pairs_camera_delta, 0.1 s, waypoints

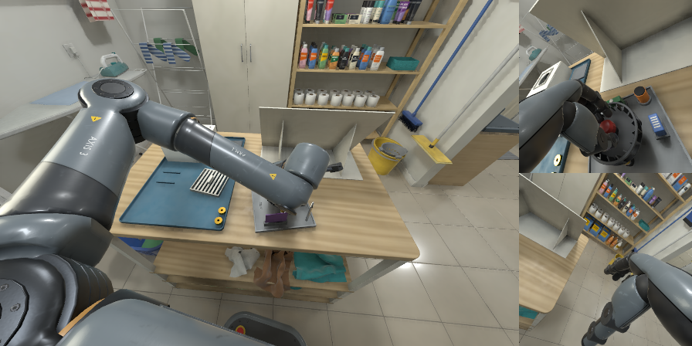R 488 4 193, 0 70 72, 25 -69 68, 96, tips 17 -13 122, 29 106 123, 6 107 125, -18 107 121. L 74 48 549, 2 71 71, 36 65 -66, 27, tips 17 -25 123, 25 -68 125, 6 -68 124, -13 -40 67. Base. Head 15 45. Camera 512, 0 -70 -71

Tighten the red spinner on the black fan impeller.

R: position x=+0 y=+0 z=+0 thumb thumb_x=+0 thumb_y=+0 thumb_z=+0 index index_x=+0 index_y=+0 index_z=+0 middle middle_x=+0 middle_y=+0 middle_z=+0 ring ring_x=+0 ring_y=+0 ring_z=+0 | L: position x=+0 y=+1 z=+0 rotation rx=-0.5 ry=-14.4 rz=-13.1 grip=-3 thumb thumb_x=+0 thumb_y=+1 thumb_z=+0 index index_x=+0 index_y=+5 index_z=+0 middle middle_x=+0 middle_y=+4 middle_z=+0 ring ring_x=+0 ring_y=+0 ring_z=+0 | base forward=+0 left=+0 turn_left=+0.0
